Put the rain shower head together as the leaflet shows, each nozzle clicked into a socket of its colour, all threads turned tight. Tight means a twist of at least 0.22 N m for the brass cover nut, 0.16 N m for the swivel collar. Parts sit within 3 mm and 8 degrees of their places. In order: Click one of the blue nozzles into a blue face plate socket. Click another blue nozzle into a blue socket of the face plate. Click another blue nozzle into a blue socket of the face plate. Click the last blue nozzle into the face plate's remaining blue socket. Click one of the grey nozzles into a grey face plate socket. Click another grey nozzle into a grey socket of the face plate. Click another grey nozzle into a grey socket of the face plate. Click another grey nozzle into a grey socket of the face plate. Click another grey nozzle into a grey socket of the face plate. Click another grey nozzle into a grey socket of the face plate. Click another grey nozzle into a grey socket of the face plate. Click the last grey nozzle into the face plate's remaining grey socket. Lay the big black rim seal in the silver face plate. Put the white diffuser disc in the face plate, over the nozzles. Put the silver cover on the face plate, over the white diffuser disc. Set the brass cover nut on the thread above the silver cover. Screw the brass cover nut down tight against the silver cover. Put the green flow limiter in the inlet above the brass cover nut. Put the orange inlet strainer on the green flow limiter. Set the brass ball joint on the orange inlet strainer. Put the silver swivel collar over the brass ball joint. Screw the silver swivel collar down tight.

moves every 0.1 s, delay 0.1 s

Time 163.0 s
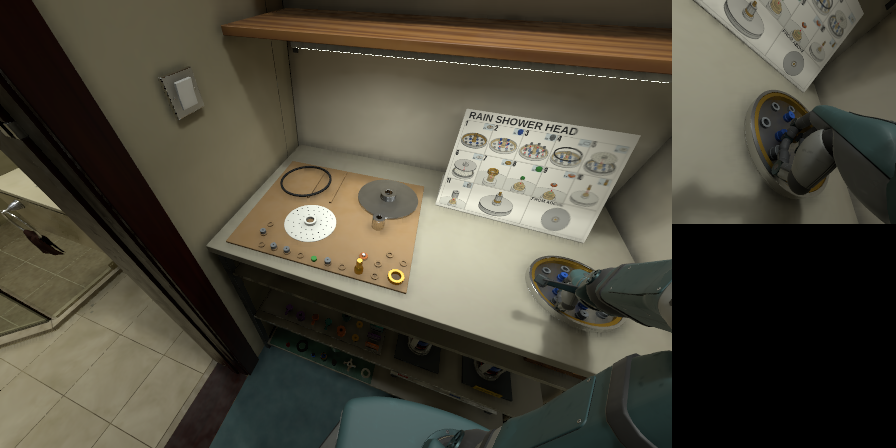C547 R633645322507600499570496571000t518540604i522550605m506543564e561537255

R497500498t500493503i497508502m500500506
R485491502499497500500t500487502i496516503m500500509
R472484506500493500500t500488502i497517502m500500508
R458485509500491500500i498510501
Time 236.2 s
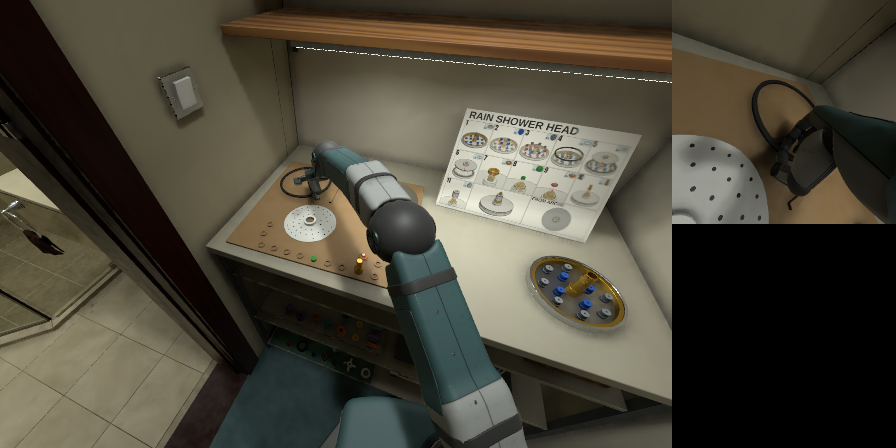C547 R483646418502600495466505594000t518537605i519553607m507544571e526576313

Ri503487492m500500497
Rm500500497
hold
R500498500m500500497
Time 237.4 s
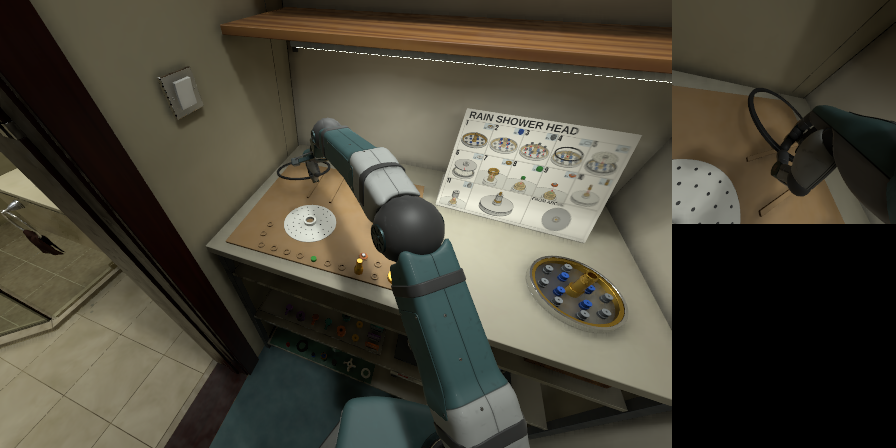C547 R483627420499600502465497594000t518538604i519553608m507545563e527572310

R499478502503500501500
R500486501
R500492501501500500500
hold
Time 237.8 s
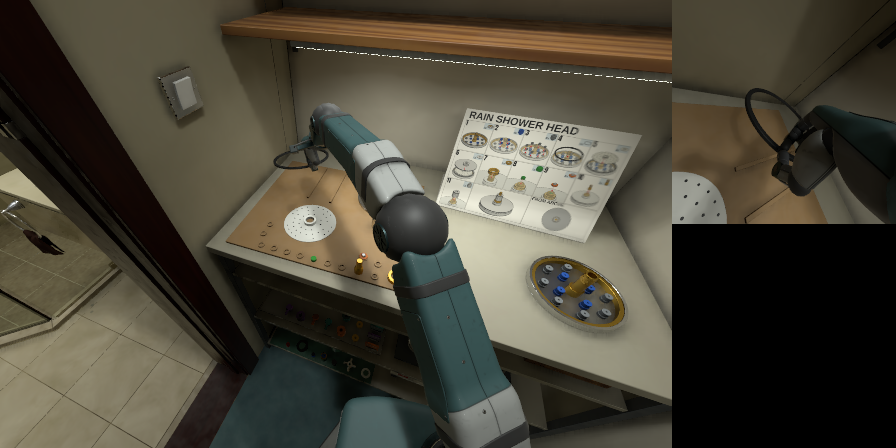C547 R482618421498600506465494594000t517538605i519554608m507545563e528570309

Ri503486490
hold
hold
hold
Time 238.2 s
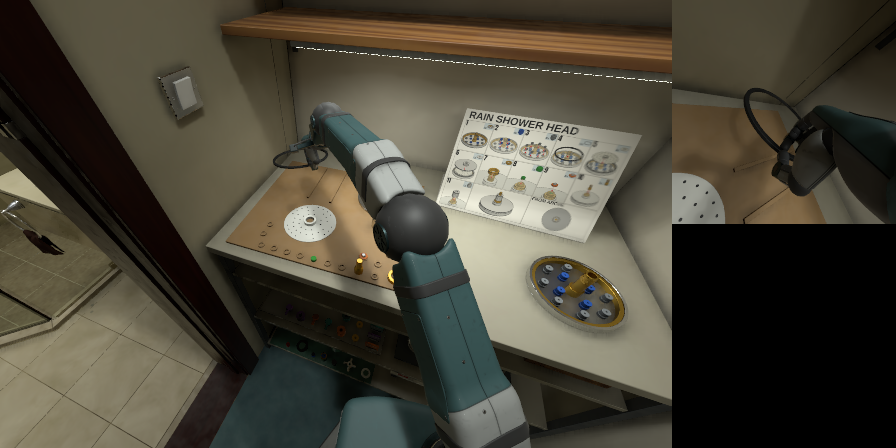C547 R482618421498600506465493594000t517538605i519554608m507545563e528570309

hold
hold
hold
R506500495500501500500
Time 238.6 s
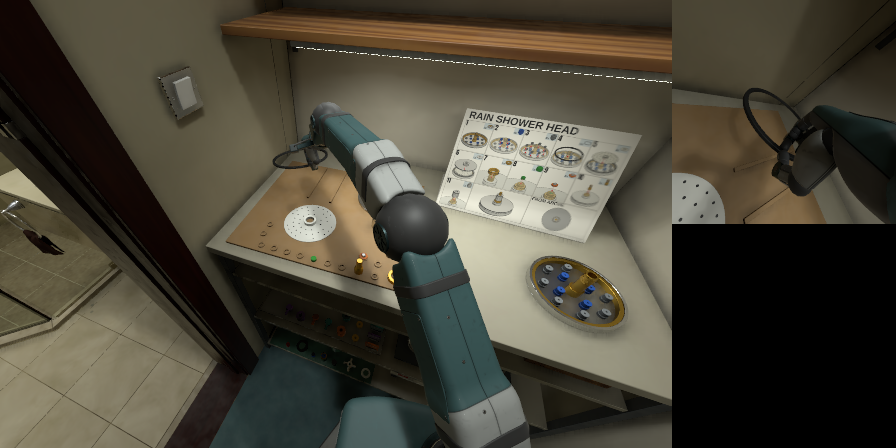C547 R482618421498600506465493594000t517538605i519554608m507545563e528570309

R514500489500502500500
R526499482500503500500
R534499476500504500500
R539499472500505500500
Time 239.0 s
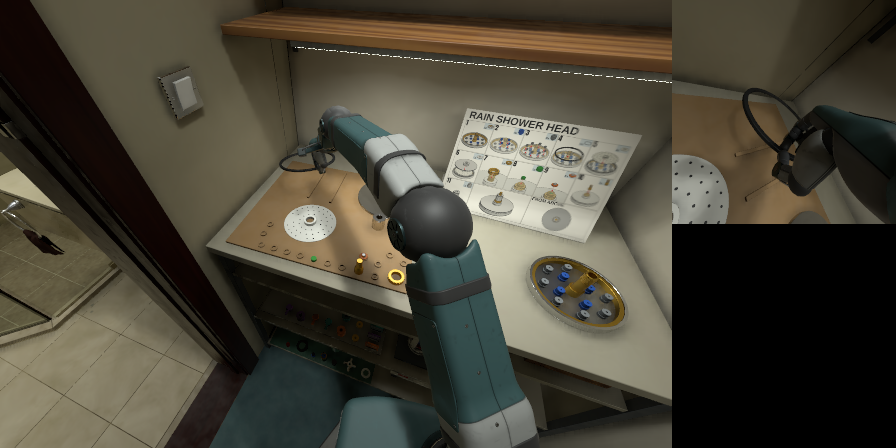C547 R490619416498600506469493595000t517538605i519554608m507545563e531563304

R540499471500505500500t503512494i503486489
R541500472500505500500
R541500472499505500500
R541499472499506500500
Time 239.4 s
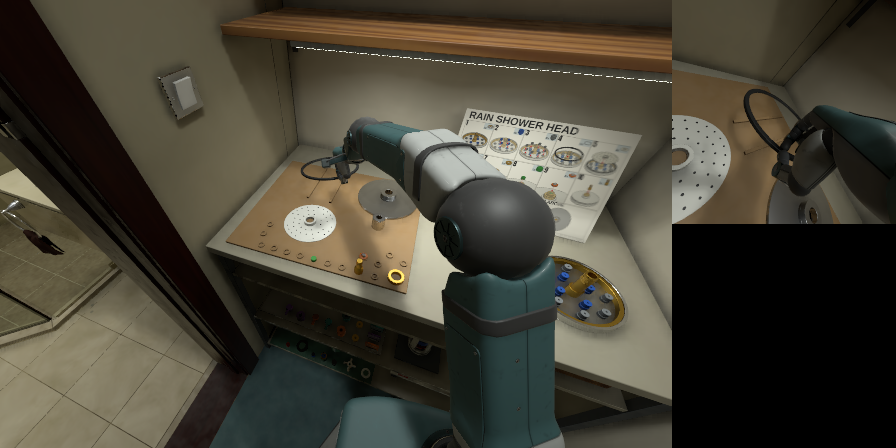C547 R509618402498600507477493597000t517538605i519553608m507545563e541548287

R541499472500506500500
R541500472500506499500
R541500472499506499500
R541499472499507500500
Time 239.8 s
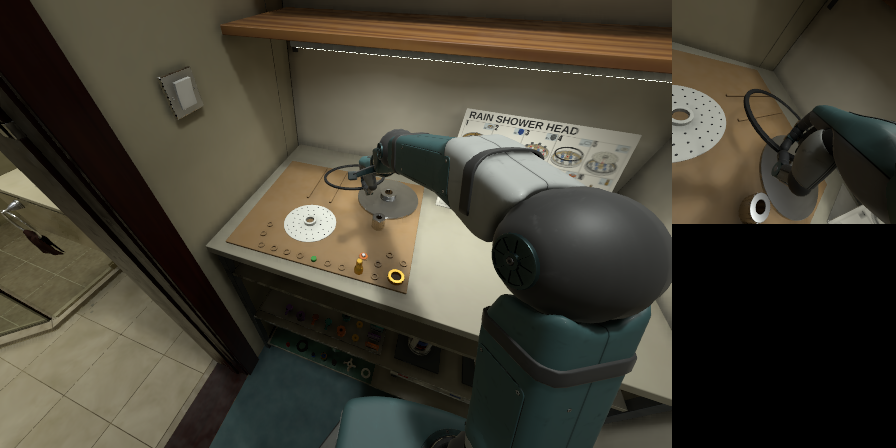C547 R524618391499600508485492599000t517538605i519553608m507545563e546543277

R542499472499508500500
R542499472499508500500
R542500472499508499500
R542500472500508499500
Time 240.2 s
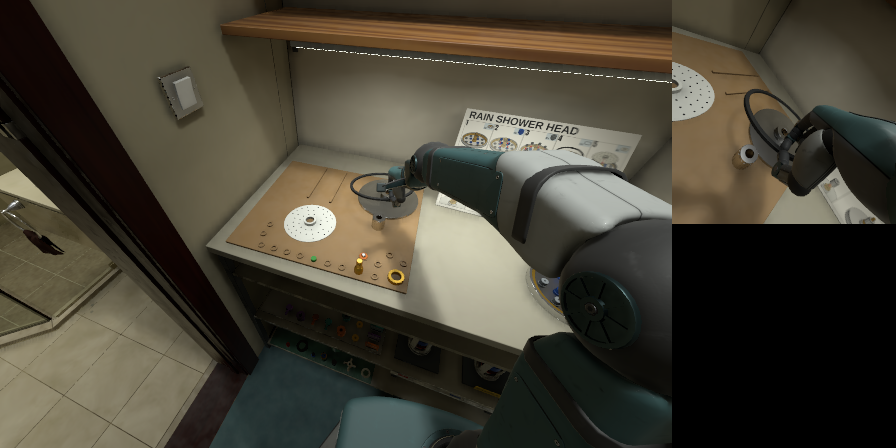C547 R541618379499600507497493600000t517538605i519553608m507545563e550538265

R542499472500509500500
R542499472499510500500
R542499472499510500500
R543499472500510499500
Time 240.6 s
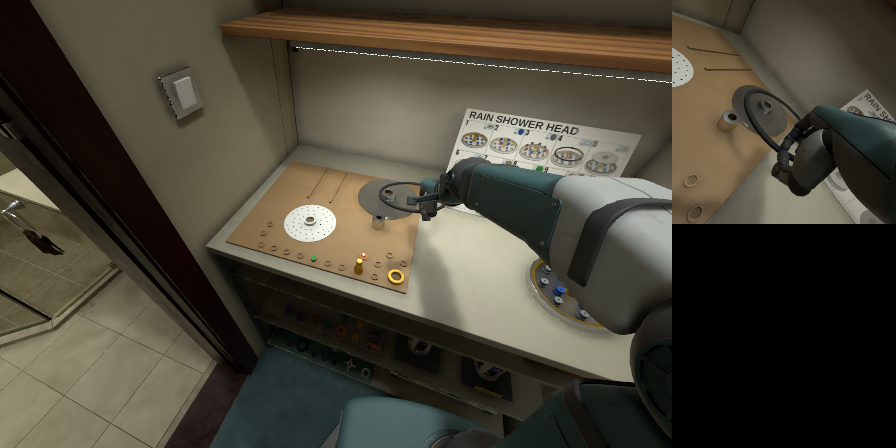C547 R561618365500600507512493599000t517538605i519553608m507545563e551536250

R543499471500511499500
R543500471499511500500
R543500472499512500500t503512495i503485489
R543499472499512500500
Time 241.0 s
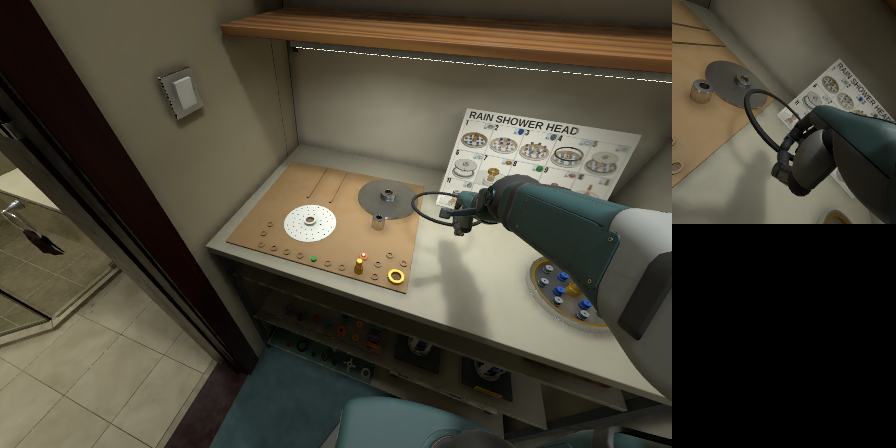C547 R578618353501600507529493596000t517538605i519553608m507545563e550536241

R543499471500512499500
R544499471500513499500
R544499470500513500500
R544499470499513500500
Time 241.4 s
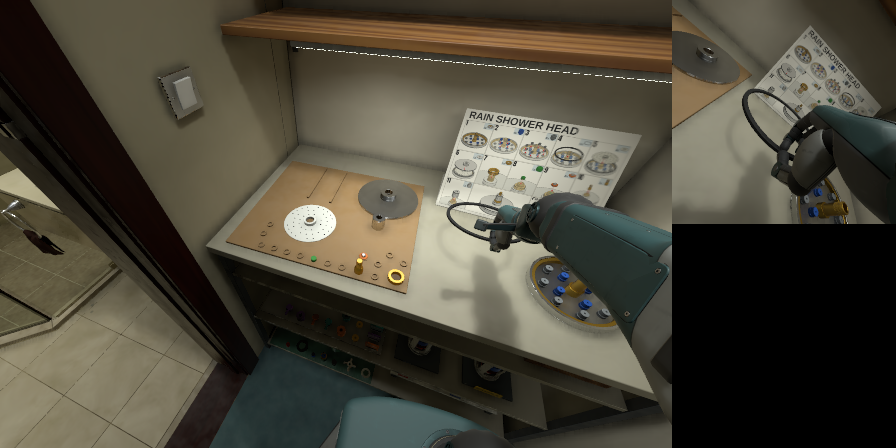C547 R595618341503600507546493588000t517538605i519553608m507545563e546537236

R544499470499514500500
R544499470500514499500
R544499470500514499500
R543499470500513499500
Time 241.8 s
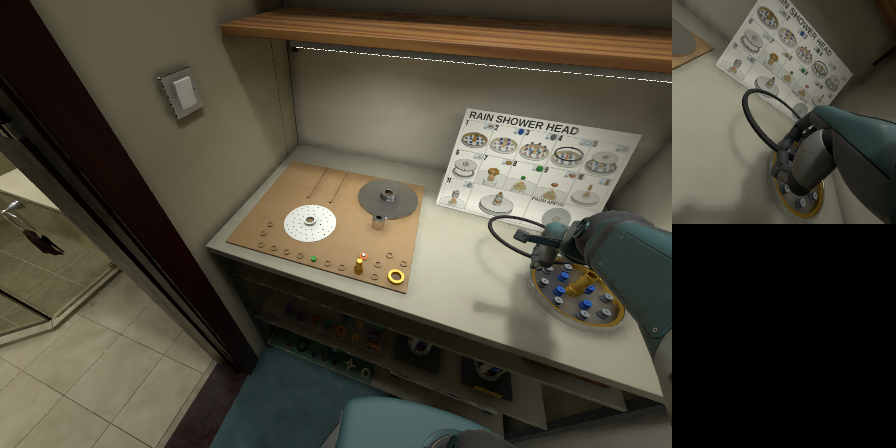C547 R610618330504600506561493579000t517538605i519553608m507545563e544537235

R543499470499513499500
R541499471499513500500
R537499475500511500500
R528500481500508499500
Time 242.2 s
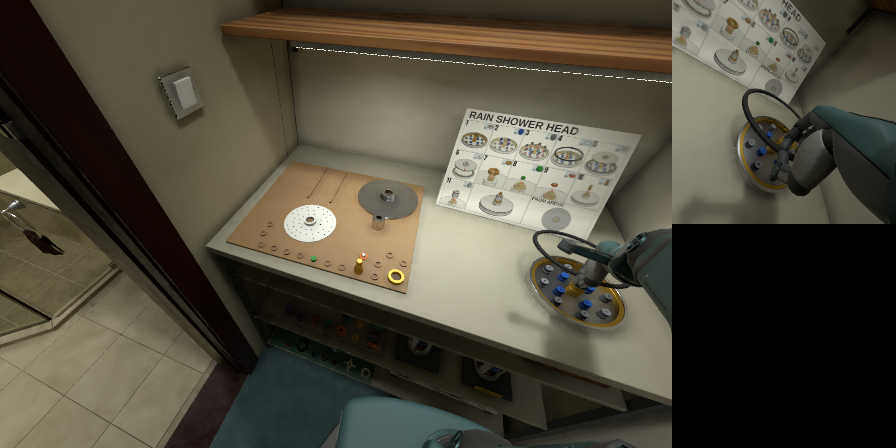C547 R627618318504600505575493566000t517538605i519553608m507545563e543537238

R518499487500505499500
R510499493
hold
Rt504512495i503485488
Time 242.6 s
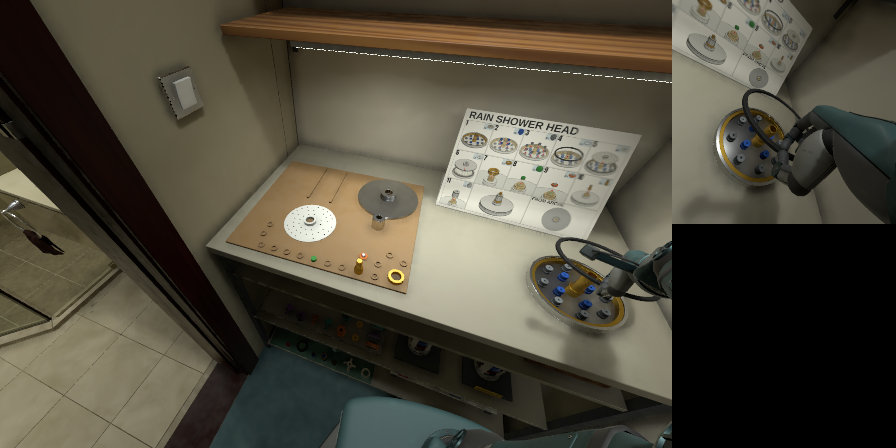C547 R633618314505600505579493561000t517538605i519553608m507545563e544537240

hold
hold
R500500499500500500500
hold
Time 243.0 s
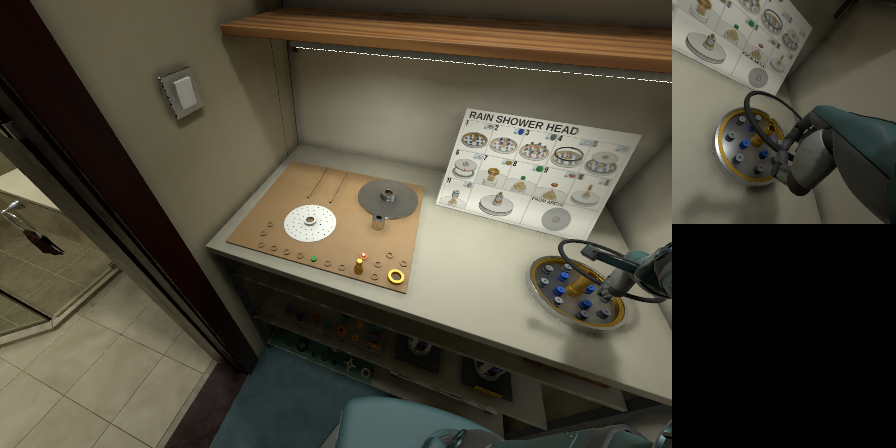C547 R633618314506600504579493561000t518538605i519553608m507545563e544537240

hold
hold
R499502501502501499500
R498504502504501497500
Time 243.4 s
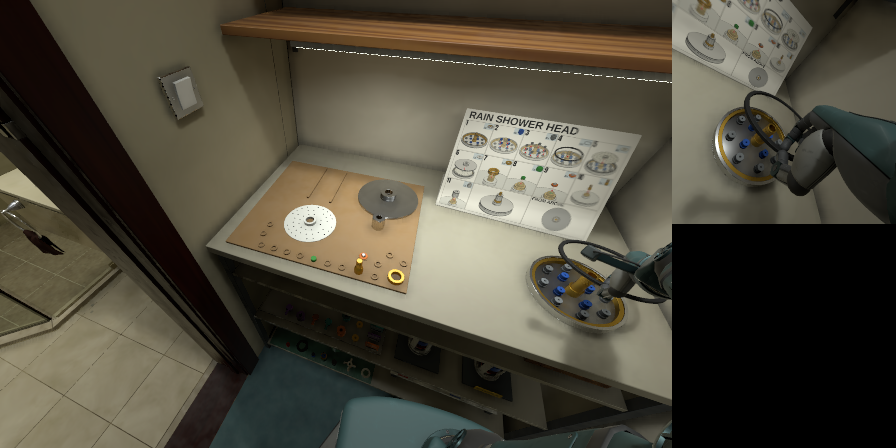C547 R633618313506600505579492561000t518538605i519553608m507545563e544537240

R496507502507502495500
R495512503509503494500
R495519503509502495500
R496526502507502496500
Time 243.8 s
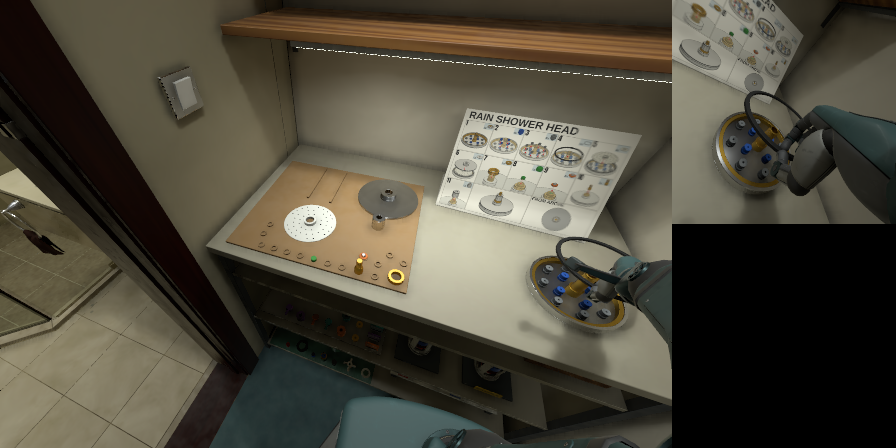C547 R632623315514598517580479556000t518538605i519553608m507545563e543537239

R498533501
R499536500
R500533500
R499527500
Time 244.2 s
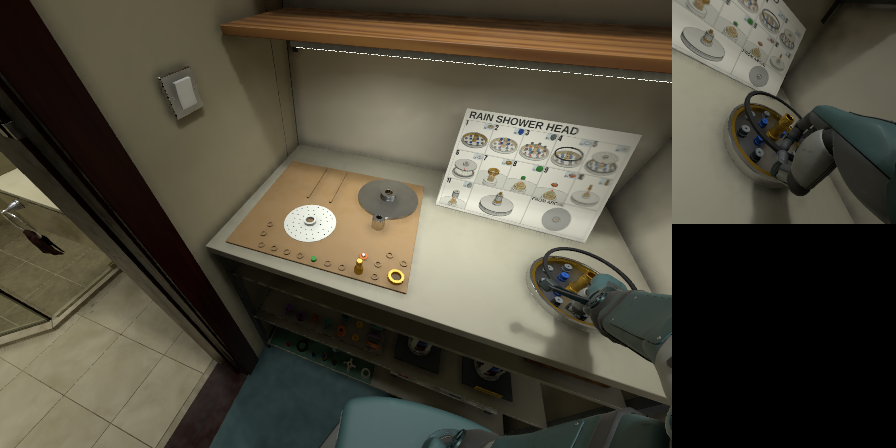C547 R631636315516597520580476555000t518538605i519553608m507545563e548536243

R499519500
R500514500
R500507500
Rt503511496
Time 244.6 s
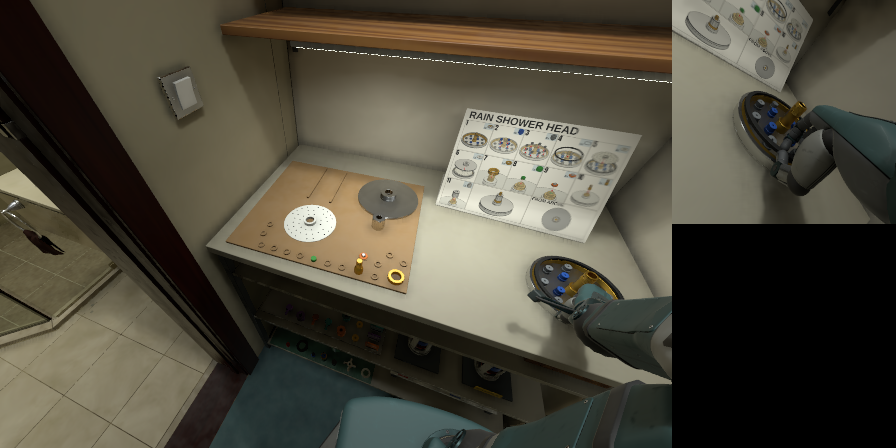C547 R631644315516597520580476555000t518538605i519553608m507545563e555536248

hold
hold
Rt502509496i503489491
Rt501503499i501496497
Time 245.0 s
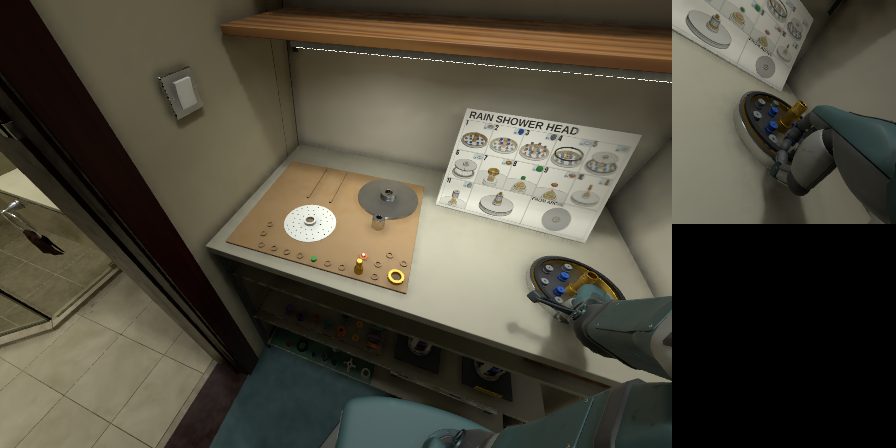C547 R631644315516597520580476555000t519537605i519553608m507545563e555536248

Rt500499500i500501500
Rt500497500i500503500
Rt500495501i499505500
Rt499490500i498512499m500499505
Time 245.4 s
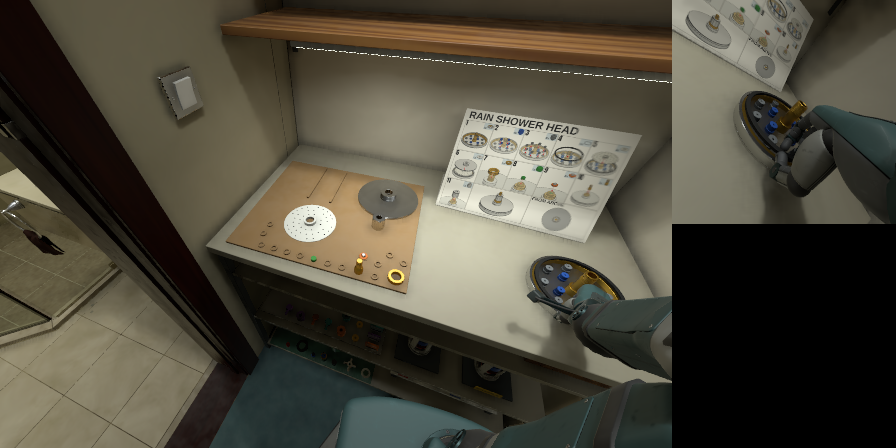C547 R631644315516597520580476555000t518535606i519556608m507545563e555536248

Rt499492502i499510500m500498507
Rt499498500i499505500m500498507
R500499500t500501500m500500506
R500495500
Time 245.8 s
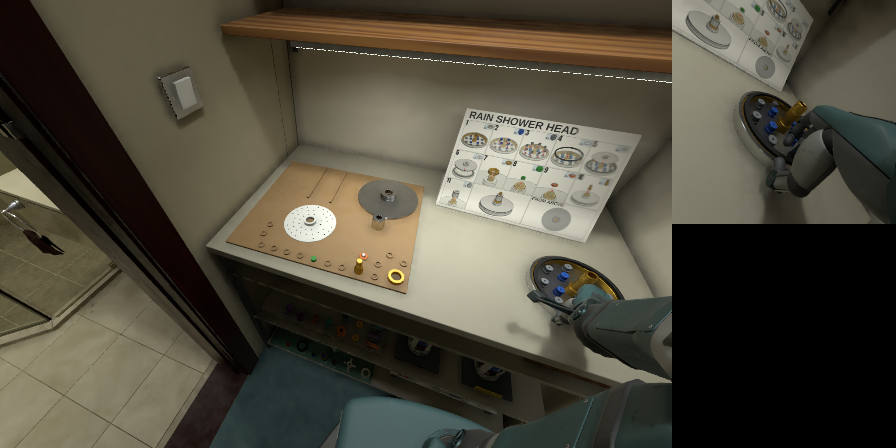C547 R631644315516597520580476555010t517529606i517565608m507543571e555536248

R501488499499500500500m499501503
R503481496497500502500
R506477492494501505500
R508477488492501507500
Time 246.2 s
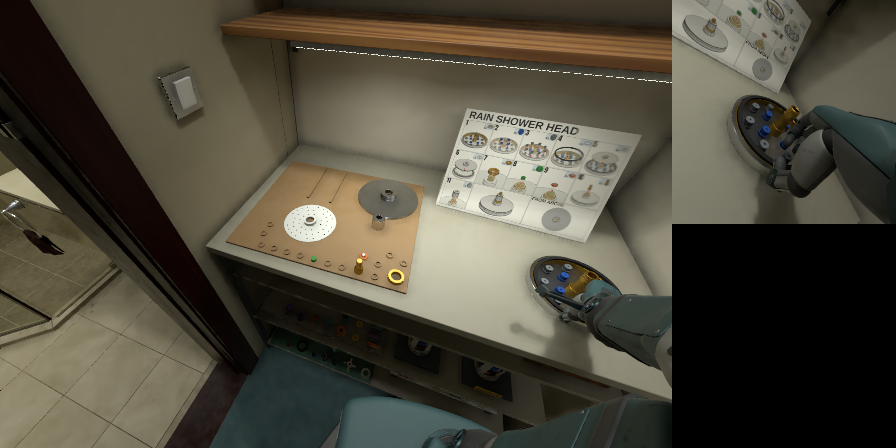C547 R632638314514598517581479555011t518529606i517565608m506543574e551536245

R509478487491501507500
R509481488491501507500
R508484489493501506500
R506489492495501504500
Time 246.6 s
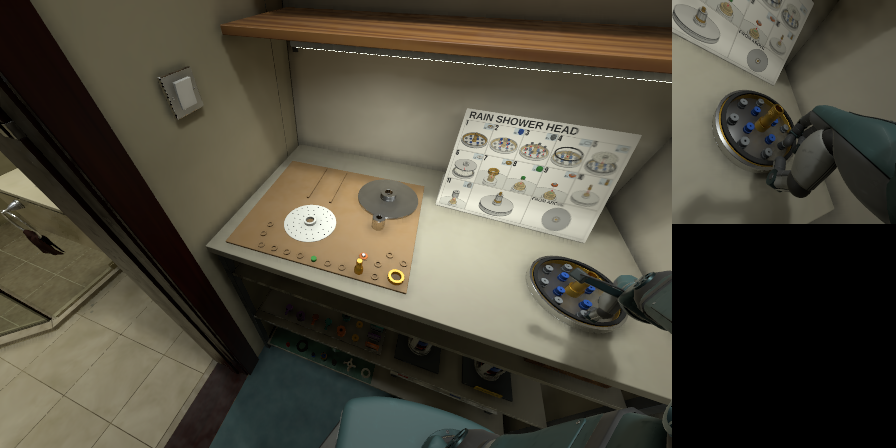C547 R635629309503600504583495556011t518529606i517565608m506543574e548536243

R503493495497500503500
hold
R501499499
hold
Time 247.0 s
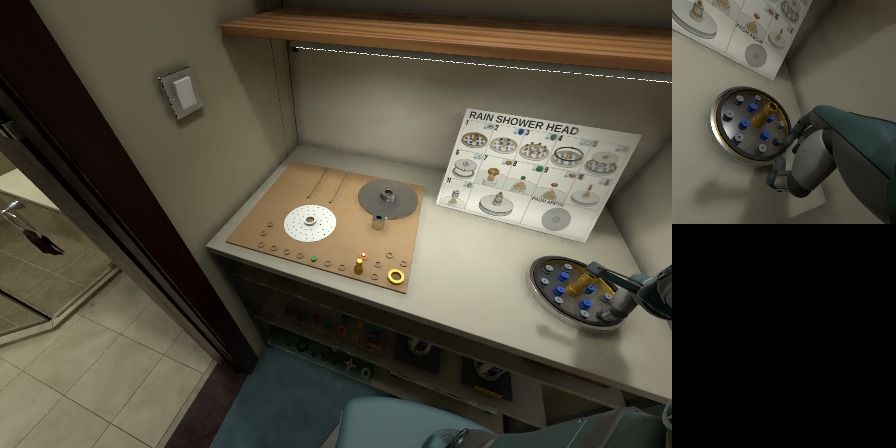C547 R636626307500600500583500556011t518529606i517565608m506543574e548536243

hold
hold
hold
hold
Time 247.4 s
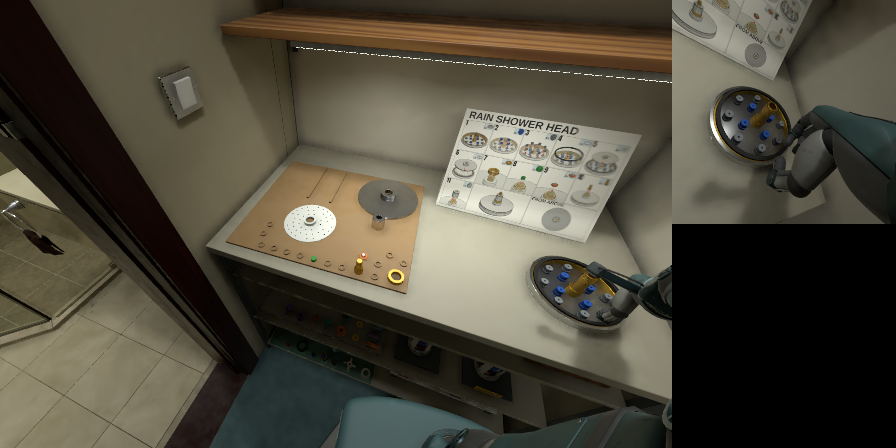C547 R636626307500600500583500556011t518529606i517565608m506543574e548536243

hold
hold
Rt500499501i500501502
Rt500493509i498509511
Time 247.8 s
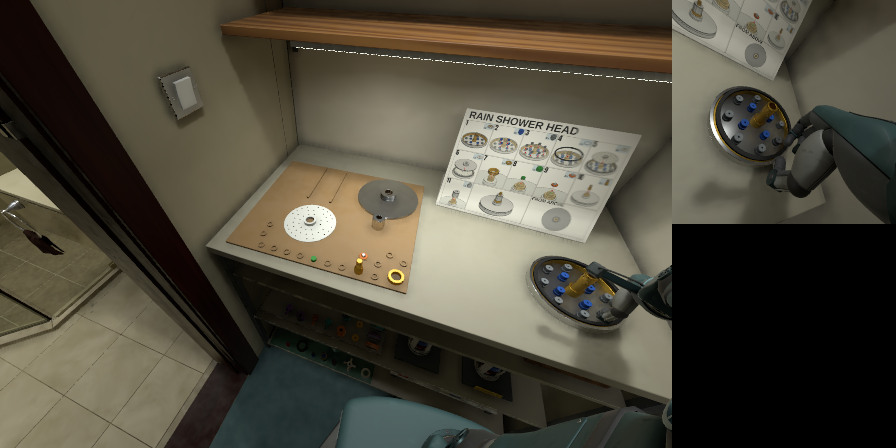C547 R636626307500600500583500556011t518529606i517565608m506543574e548536243

Rt501479517i497524517
Rt500468516i498532513
Rt498468508i500526505
Ri501516499
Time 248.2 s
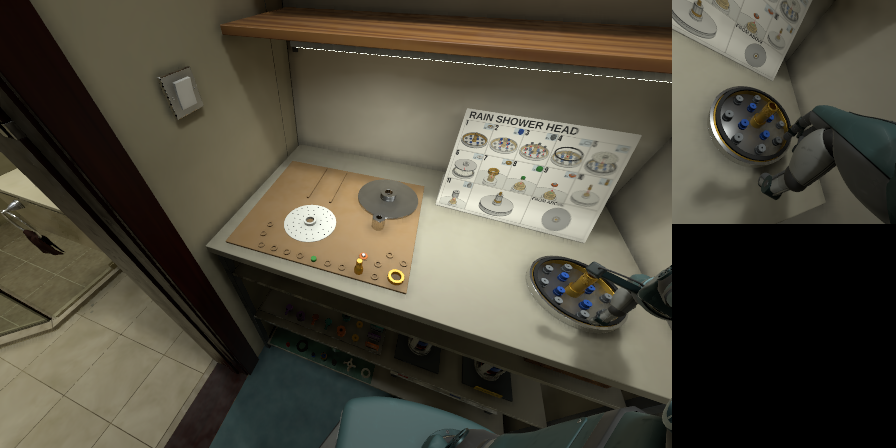C547 R636626307500600500583500556052t518503625i514595625m506544574e548536243

Rt498490498
hold
hold
R502495501
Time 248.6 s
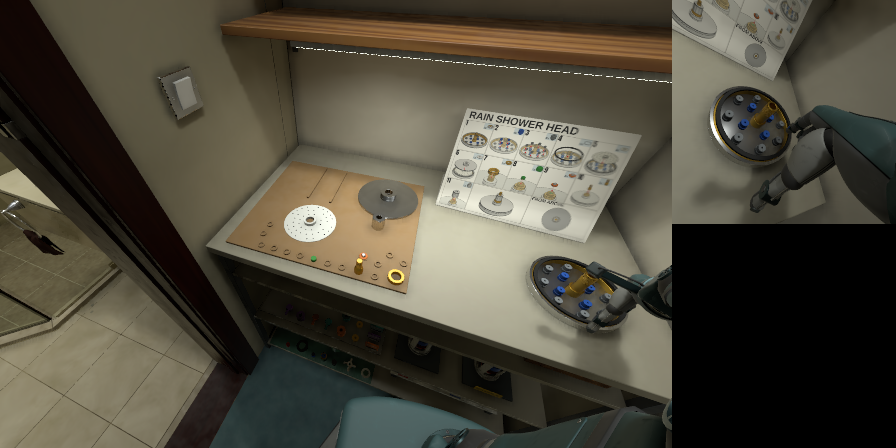C547 R636626307500600500583500556072t516488623i515605624m506544574e548536243

R505491503
R516498510
R527509517
R533516522
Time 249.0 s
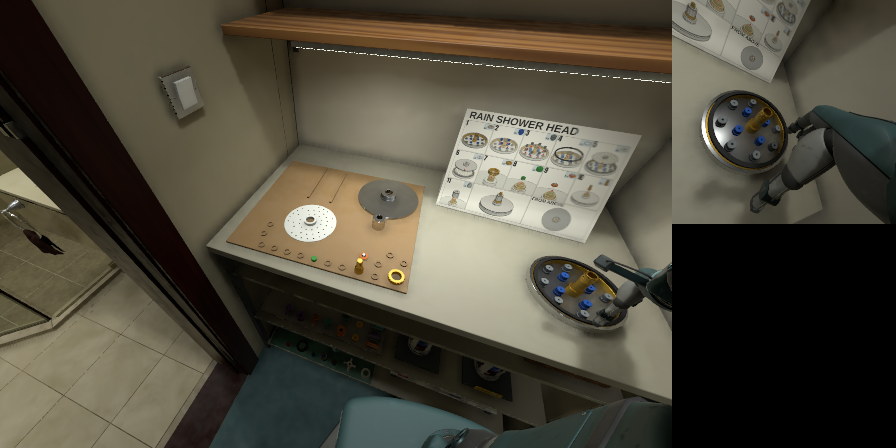C547 R641625310500600500583500555072t516488623i515605624m506544574e551536245

R534517522
R533517522
R532517521
R524516515
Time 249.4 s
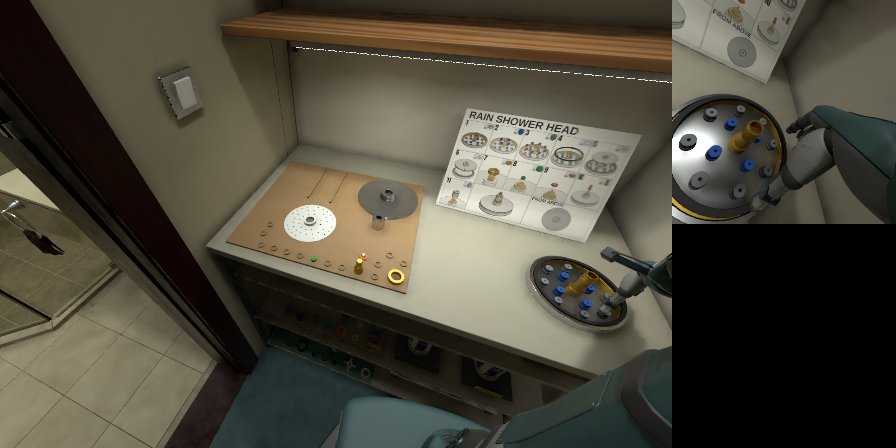C547 R657633320499600500583501556072t516488623i515605624m506544574e570539258

R514516509
R506514504
R501512501
R500507500
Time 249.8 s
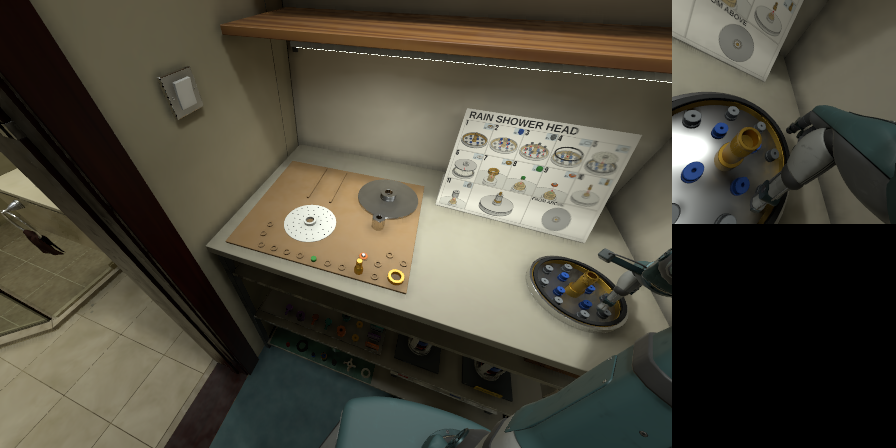C547 R661639323500600500583500555072t516488623i515605624m506544574e575541261

R499502499
R498500499
R496499500
R495500500500499500500
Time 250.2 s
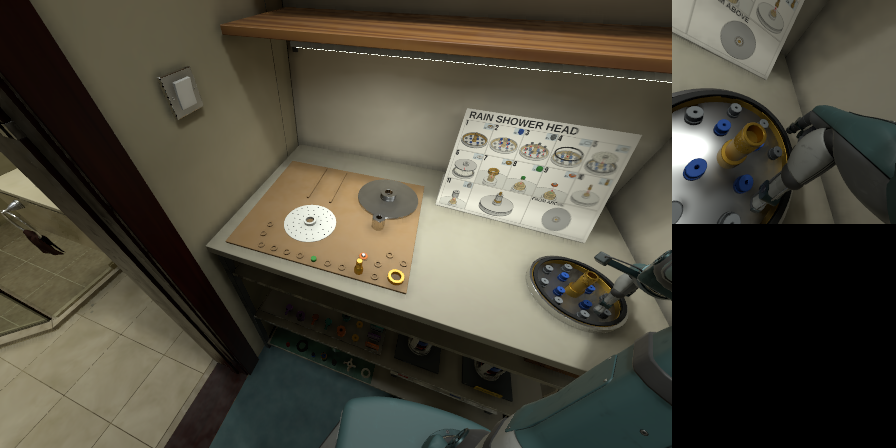C547 R660640323500600500583500556072t516488623i515605624m506544574e575542262

R496500499
hold
hold
R502500501
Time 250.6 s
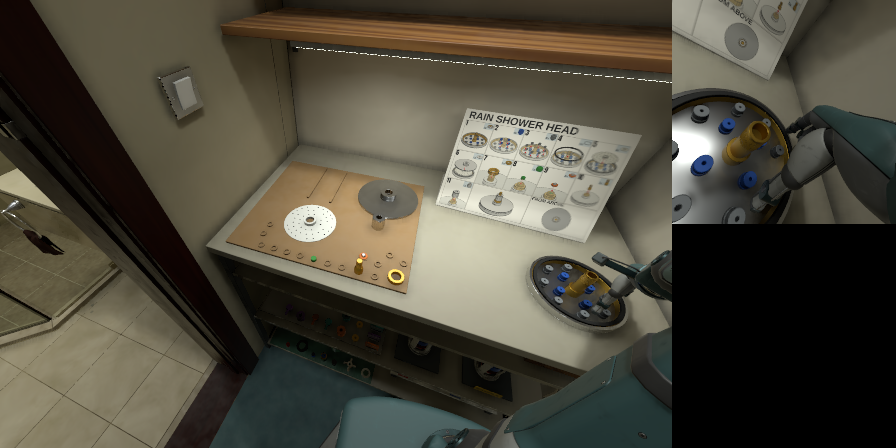C547 R659640323500600500583500556072t516488623i515605624m506544574e575541261

R504500501
R503499500
R501496500
R500491500
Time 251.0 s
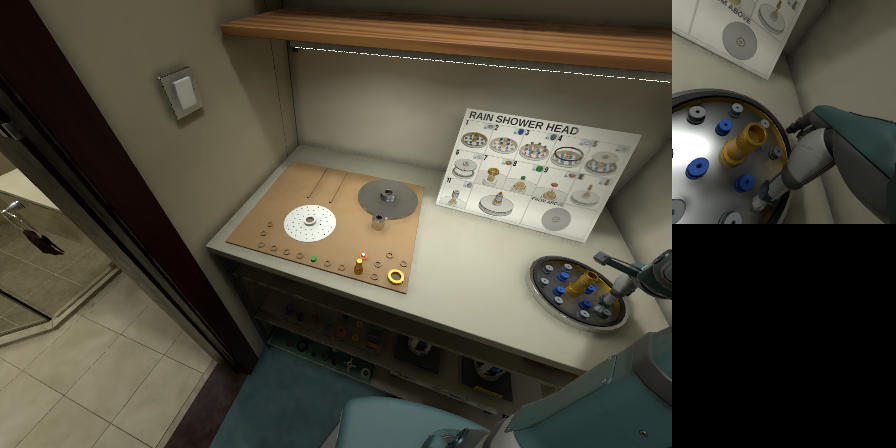C547 R660640323500600500583500556072t516488623i515605624m506544574e575541262

R499487499
R496487497
R491488494
R481488488
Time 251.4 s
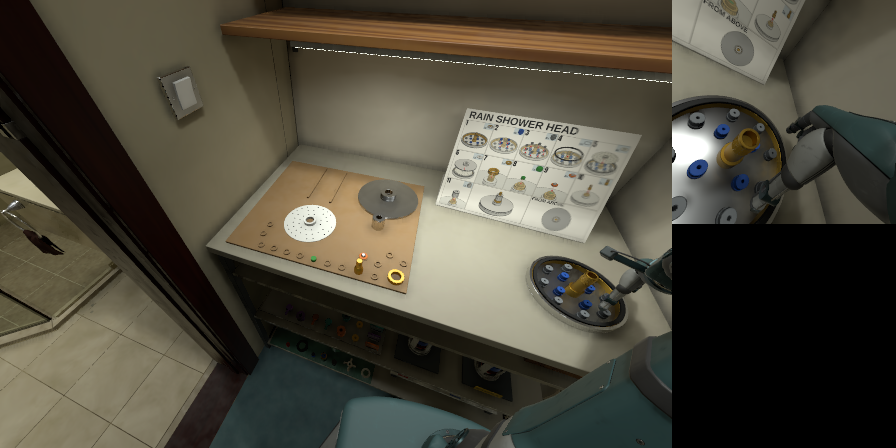C547 R659635322500600500583500556072t516488623i515605624m506544574e573540260

R472486482
R467483478
R466483477
R469485479
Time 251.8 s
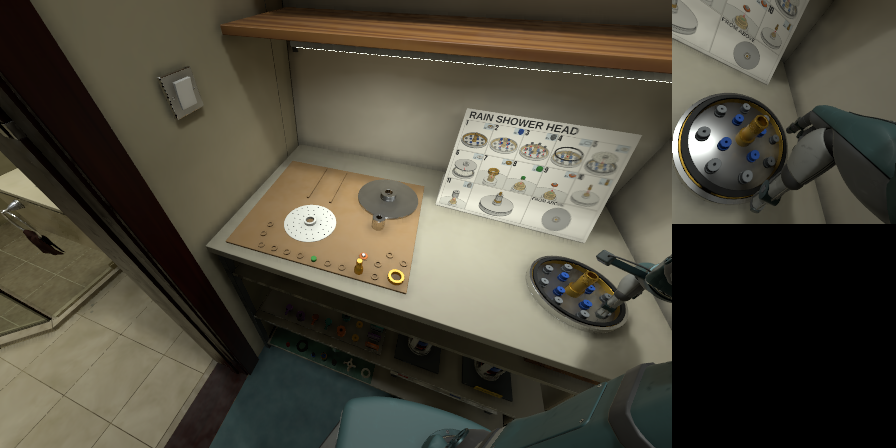C547 R647628314501600500583499556072t516488623i515605624m506544574e561537252

R474487483
R481491488
R488495492
R495498496
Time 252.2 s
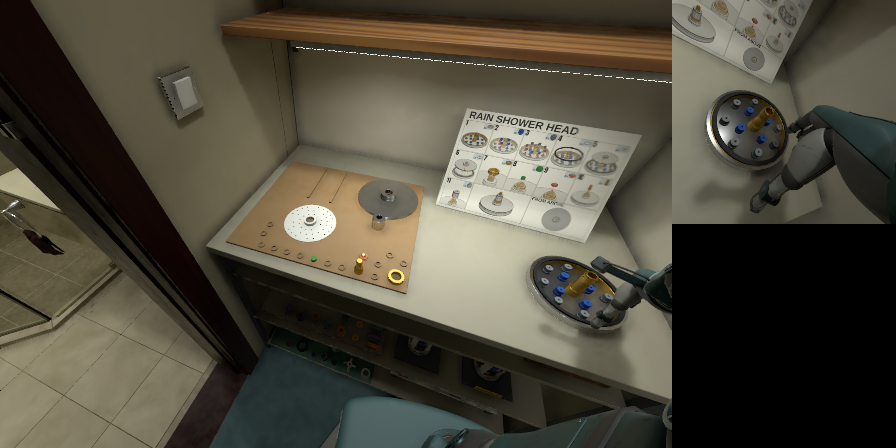C547 R636623307501600500583499556072t516488623i515605624m506544574e547536242

R499499499
hold
hold
hold
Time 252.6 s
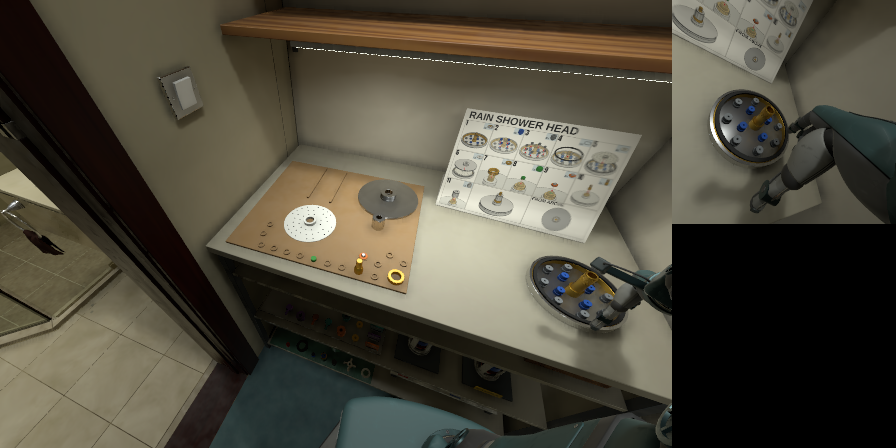C547 R636623307500600500583500556072t516488623i515605624m506544574e546536242

hold
hold
hold
hold
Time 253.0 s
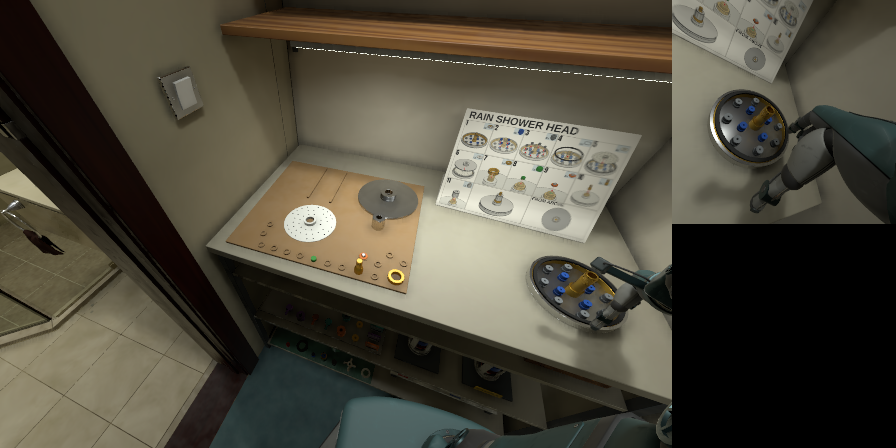C547 R636623307500600500583500556072t516488623i515605624m506544574e546536242

Rm500500501
Ri503501500m500501512
Ri506501500m499514534
Ri507500500m500544547
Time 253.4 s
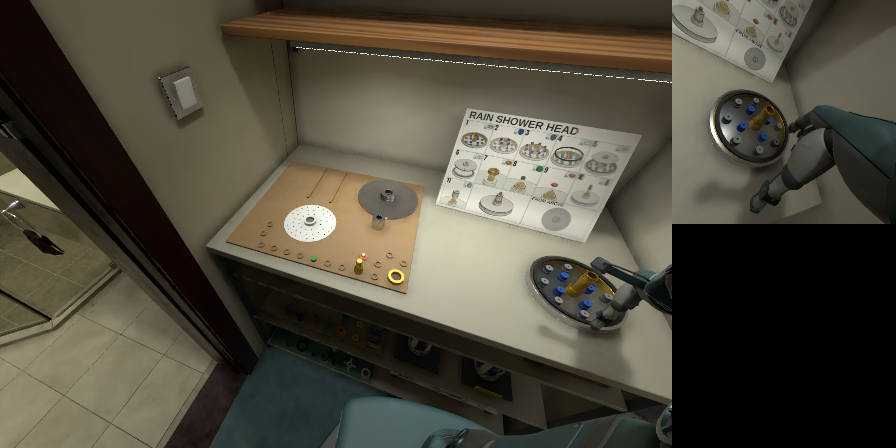C547 R636623307500600500583500556072t516487623i517606624m506543582e546536242

Ri506500500m501557536
Rm502548516
Rm501526502
hold
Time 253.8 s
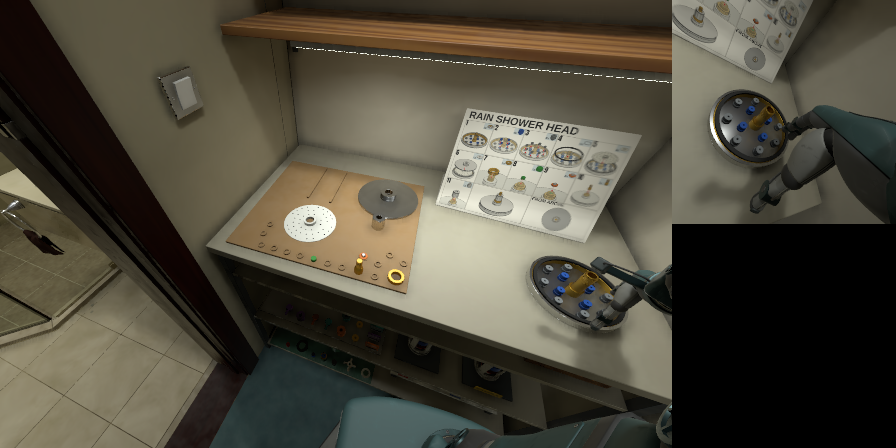C547 R636623307500600500583500556096t516488623i524601626m506604626e546536242

hold
R497494502t499512502i500491500m500489500
R492489505500498500500m500488500
R479492512500494500500t500514501i500492500m500489500
